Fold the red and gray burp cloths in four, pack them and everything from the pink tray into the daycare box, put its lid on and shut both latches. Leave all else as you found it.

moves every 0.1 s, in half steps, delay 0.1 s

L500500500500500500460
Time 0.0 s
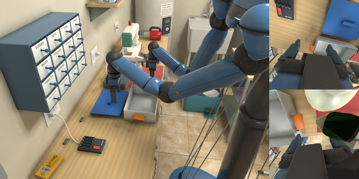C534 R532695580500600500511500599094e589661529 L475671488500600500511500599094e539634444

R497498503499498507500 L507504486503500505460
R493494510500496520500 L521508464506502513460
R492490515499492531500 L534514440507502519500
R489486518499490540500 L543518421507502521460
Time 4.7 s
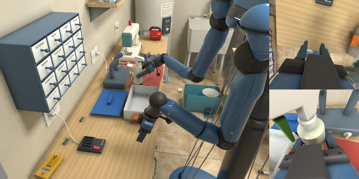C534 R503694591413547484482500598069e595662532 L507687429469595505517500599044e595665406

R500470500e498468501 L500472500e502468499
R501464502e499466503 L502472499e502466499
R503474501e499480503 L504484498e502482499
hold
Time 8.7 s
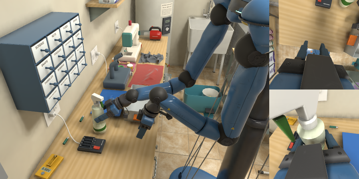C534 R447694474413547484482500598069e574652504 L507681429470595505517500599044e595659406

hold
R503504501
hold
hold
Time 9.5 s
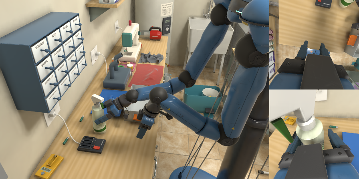C534 R447694474413547484482500598094e574652504 L507681429469595505517500599044e595659406

R558462511 L482504524500500496500
R568458515502500499500 L480504527500500496500
R577464515502502495500 L479504530500500496500
R584476514499504489460 L477504531498502496500
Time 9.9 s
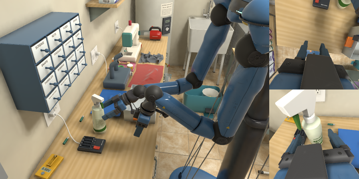C534 R459687476413548485482500598094e587656507 L503682433472596505517500599044e589659408

R587492512501506482460 L476504529497500495500
R589506512502508475460 L478504528499500494500
R589512512502510471500 L479504530500500496500
R591514511501510469460 L477504531500500496500
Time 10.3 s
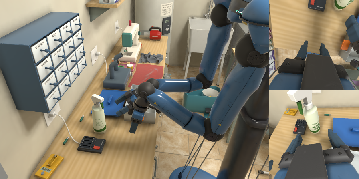C534 R478684479420559488487501599087e601659511 L498683440476597504517500599044e581658411

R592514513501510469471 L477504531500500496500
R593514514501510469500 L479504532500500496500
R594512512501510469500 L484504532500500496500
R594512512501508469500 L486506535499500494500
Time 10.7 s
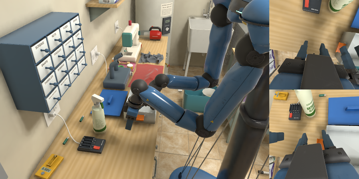C534 R499687482435576494495503600045e610659514 L493684447480598504517500599044e574656415

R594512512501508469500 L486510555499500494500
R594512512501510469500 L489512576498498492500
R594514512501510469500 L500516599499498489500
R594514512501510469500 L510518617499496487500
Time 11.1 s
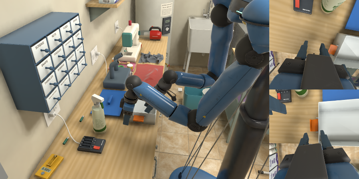C534 R517689484451587498501503600043e617658517 L490686457484599503517500599044e566653422

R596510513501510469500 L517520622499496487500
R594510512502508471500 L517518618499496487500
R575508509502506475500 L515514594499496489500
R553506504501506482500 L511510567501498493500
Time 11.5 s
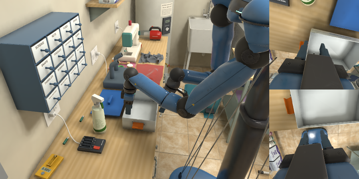C534 R541692487474597502510501600043e624657522 L493691485495600500513500599044e558645436

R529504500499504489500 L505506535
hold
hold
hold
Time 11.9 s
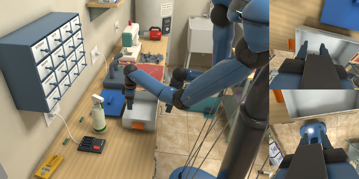C534 R548692488482598502512500599043e626656523 L494693495498600500512500599044e555641441

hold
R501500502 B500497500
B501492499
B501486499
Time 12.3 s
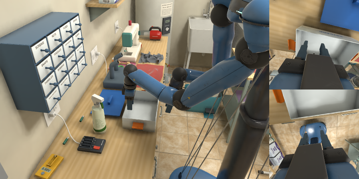C534 R548693488483598503512500599043e626656523 L494693494498600501512500599044e555641442

B501481499
B502475499
B503470498
B503466498
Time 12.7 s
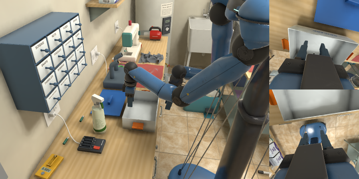C534 R548692496483598503513500599043e626656531 L495693503498600501513499599044e555641450

B502462498
B503457497
B503453497
B504450497
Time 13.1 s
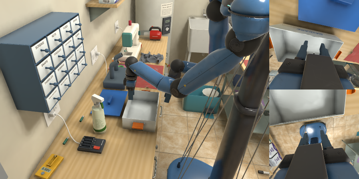C534 R549693514483598503513500599043e627656548 L496693521498600501514499599044e556641468

B504447497
B504445496
B504443496
B504442496
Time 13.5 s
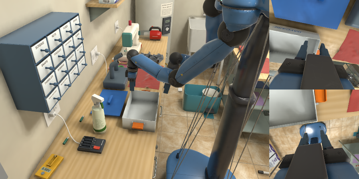C534 R551693538483598503514500599043e629656572 L497693546498600501515500599044e557641492

B504441497
B504441497
B504441496
B504441496
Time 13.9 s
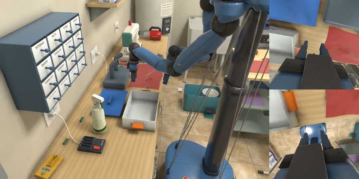C534 R552693562483598503515500599043e632656598 L499693570498600501515500599044e559641519

B504443496
B504445497
B504447497
B504450497
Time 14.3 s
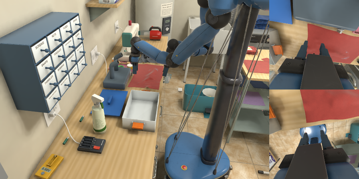C534 R555693592483598503517500599043e634656624 L502693601498600501517500599044e560641545

B503454497
B503458497
B503462497
B503466498
